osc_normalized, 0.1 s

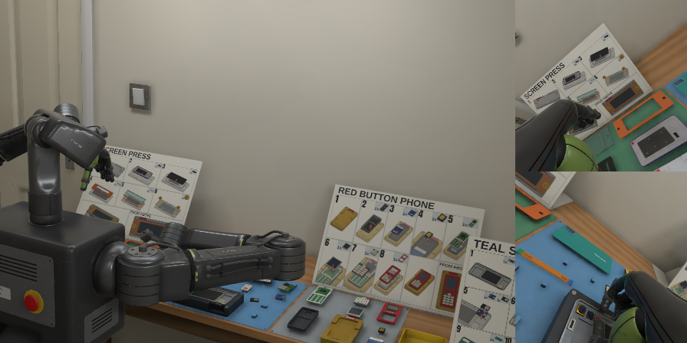R 441 -117 25, 15 0 -99, 99 -7 15, 4, tips 19 33 106, 19 59 108, 7 45 66, -10 42 59, -21 41 53. L 473 235 246, 0 0 -100, -100 0 0, 96, tips 15 12 123, 21 -106 124, 4 -106 125, -13 -107 122, -28 -104 102. Base. Camera -855 -837 726, 89 39 -25, 41 -91 6

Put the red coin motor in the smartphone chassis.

[0.004, 0.002, 0.035, -0.002, 0.050, 0.000, 0.92, -0.007, -0.002, 0.000, -0.006, 0.002, -0.005, 0.000, -0.006, 0.019, 0.000, 0.000, 0.000, 0.000, 0.000, 0.000, 0.000, 0.000, 0.000, 0.000, 0.000, 0.000, -1.00, 0.000, 0.000, 0.000, 0.000, 0.000, 0.000, 0.000, 0.000, 0.000, 0.000, 0.000, 0.000, 0.000, 0.000, 0.000, 0.000, 0.000, 0.000]
